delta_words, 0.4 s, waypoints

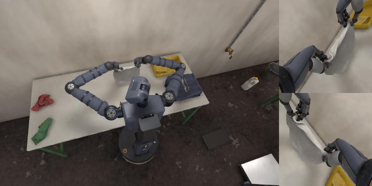R 29 1074 911, -3 100 5, -63 -6 78, 3, tips 16 42 122, 21 60 125, 4 59 124, -12 56 122, -28 57 109. L -163 1073 855, 1 100 6, -22 6 -97, 3, tips 16 -41 123, 21 -58 125, 4 -59 126, -13 -53 122, -28 -55 109. Base. Camera 2170, 4 87 50, 100 -5 0

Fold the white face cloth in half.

R right 17 down 16 near 53 ccw 1 close 3t501509497i499490497m500499500r500500500l500500500 L right 14 down 18 near 55 tipnear 1 cw 1 close 2t501487495i500509497m500505498r500500500 B500500500
